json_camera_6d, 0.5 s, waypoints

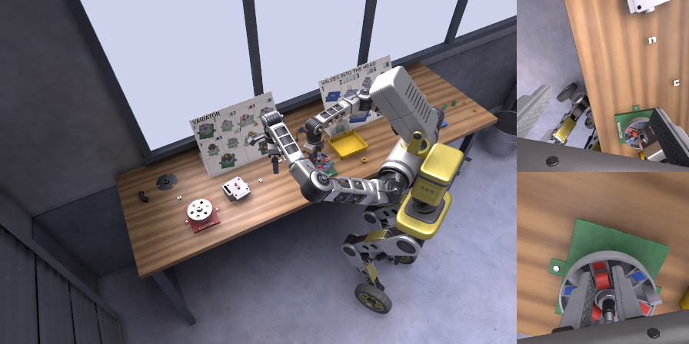R 262 -68 1734, 10 63 77, 58 -66 47, 22. L 68 -50 1448, 9 64 77, -1 -77 64, 110. Base. Camera 1371, -9 -63 -77
{"right": {"position": [0.262, -0.068, 1.734], "rotation": [-0.809, -0.397, 0.433, 0.579, -0.664, 0.473], "gripper": 0.022}, "left": {"position": [0.068, -0.050, 1.448], "rotation": [-0.996, 0.068, 0.064, -0.011, -0.769, 0.639], "gripper": 0.110}, "base": [0.000, 0.000, 0.000]}

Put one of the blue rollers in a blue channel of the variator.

{"right": {"position": [0.259, -0.093, 1.704], "rotation": [-0.810, -0.397, 0.433, 0.579, -0.662, 0.476], "gripper": 0.018}, "left": {"position": [0.068, -0.050, 1.448], "rotation": [-0.996, 0.068, 0.064, -0.011, -0.769, 0.639], "gripper": 0.110}, "base": [0.000, 0.000, 0.000]}
